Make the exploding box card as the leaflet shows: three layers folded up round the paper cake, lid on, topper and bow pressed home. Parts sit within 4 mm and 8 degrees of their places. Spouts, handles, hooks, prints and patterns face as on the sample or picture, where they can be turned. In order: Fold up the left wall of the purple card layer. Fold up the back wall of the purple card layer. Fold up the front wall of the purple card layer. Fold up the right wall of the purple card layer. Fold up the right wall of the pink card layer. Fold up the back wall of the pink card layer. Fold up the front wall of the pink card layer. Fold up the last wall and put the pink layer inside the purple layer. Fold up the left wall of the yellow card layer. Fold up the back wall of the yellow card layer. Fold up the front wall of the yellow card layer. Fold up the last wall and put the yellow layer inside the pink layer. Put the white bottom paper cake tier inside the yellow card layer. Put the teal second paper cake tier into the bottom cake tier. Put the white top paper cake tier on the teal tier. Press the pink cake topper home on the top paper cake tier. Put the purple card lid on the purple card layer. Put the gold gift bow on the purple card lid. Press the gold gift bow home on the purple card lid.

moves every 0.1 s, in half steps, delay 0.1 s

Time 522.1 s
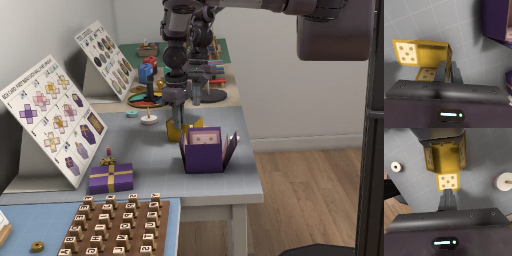C522 R497622607489596476408500539000e550533677 L483628576498600497461496408012e497522515

hold
L502486499
L504472498501496497517
L513464498505470493500
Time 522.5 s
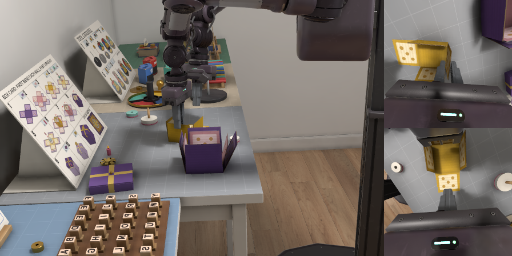C522 R497622607489596476408500539000e550533677 L483625576499600497462497408012e497521514

L523468497512440489500
L532480497517418485500e503520440
L534494496520408481500e508528431
L532498497520404481500
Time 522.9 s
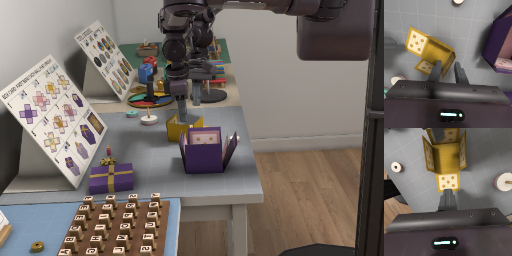C522 R497622607489596476408500539000e550533677 L489621576508599511518510402029e498524501

L531498500520404481500
L530500501520404481500
L528504502520406481500
L522520507515428486500e519534461
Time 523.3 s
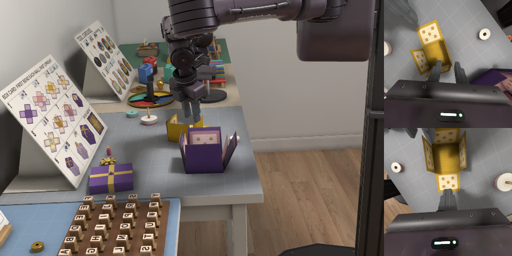C522 R497622607489596476408500540000e550533677 L495621576506595532580515441029e503533484

L515534512510456493471e507530492
R503506505504500498500 L507534514504480496500e499524507
R505514509507500496500 L505524511502494499500e496514511
R506518512512500496500 L504512504503500505500
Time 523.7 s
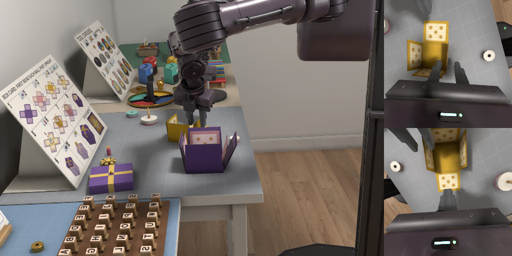C522 R497623607491597478408500539000e549533676 L497628578503593537591513460029e504538483

R510522515517500494500 L508504498506500512500
R513526516521502492500 L509500495507500519500
R512532519521502492500 L511500495510500524500
R511538517519502493500 L512502496511500526500
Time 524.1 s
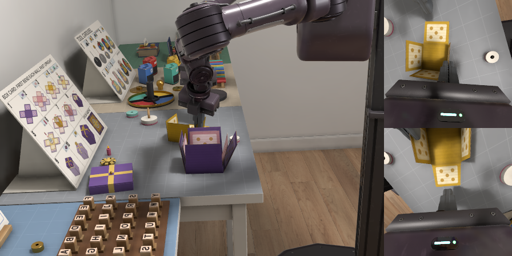C522 R499629611496600492408500540000e544533670 L498629578490590542588527461000e507540478

R507540514517500494500 L512500496510500524500
R505536511512500494500 L508492498507500514500
R505530506509502495500 L504484498503500505500
R504524503 L501478502
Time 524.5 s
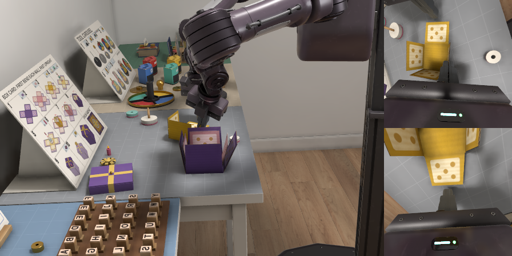C522 R500637613501600502409500541000e540537665 L500627577480586546584539463000e510541474

R502518499 L503480501
R498510492e489500483 L503488501
R495500482e488498481
R494486483
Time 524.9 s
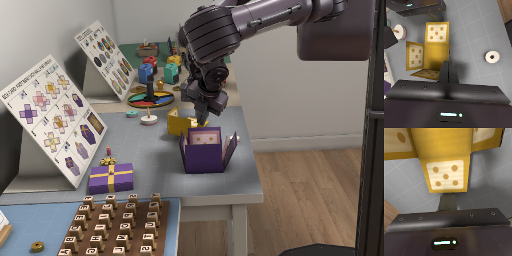C522 R499640612501600503409500541000e539538662 L500625577480586546584539463000e510540473

R496476488
R497472490 L504502504
R498474492 L505508506
R499476489 L504512504
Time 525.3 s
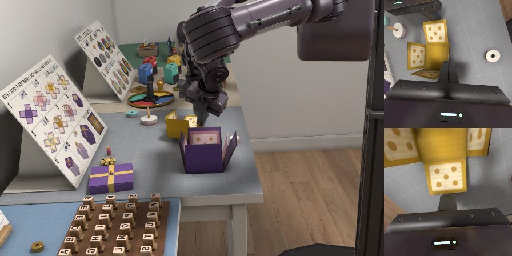C522 R498635610501600503409500541000e538536661 L500626577480587546584539463000e510540474

R498476487 L504512503
R495478487496500502500 L503512501
R495480485491500505500 L503512501
R493486481482500509500
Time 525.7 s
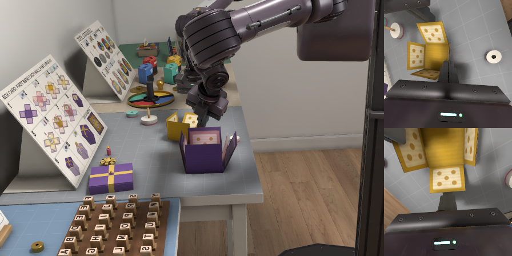C522 R497631607499600499409500541000e538534662 L500629577480586546584539463000e510542474

R490492476474500511500
R488496468469500514500
R485498463465498515500
R485502463465498515500
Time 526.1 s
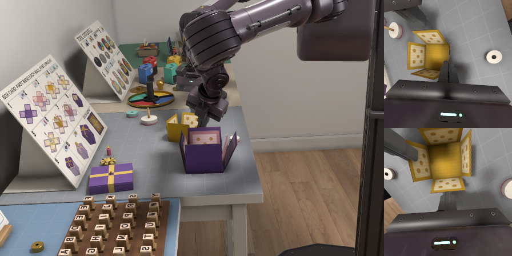C522 R493630600490597477409500541000e544538670 L500629577480586546584539463000e510542474

R487504466467500514500e531526531
R488508468467502514500e532528528
R489514470468500516500
R491518473475500513500
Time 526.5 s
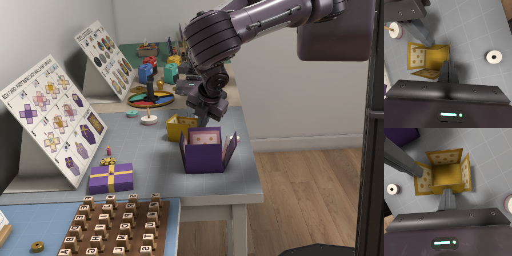C522 R490632592480587454409500541000e551545676 L500629577480586546584539463000e510542474

R490520476484500508500
R492518479491500505500
R495518485
R497516490
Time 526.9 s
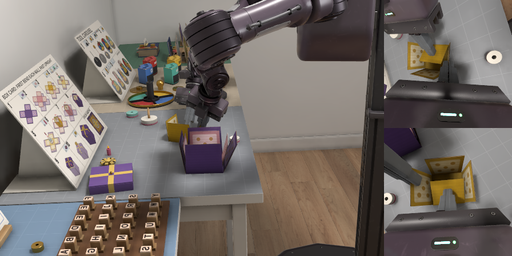C522 R488636588476582448409500541000e552550675 L500629577480586546584539463000e510542474

R500512491
R502506495
hold
R504498504
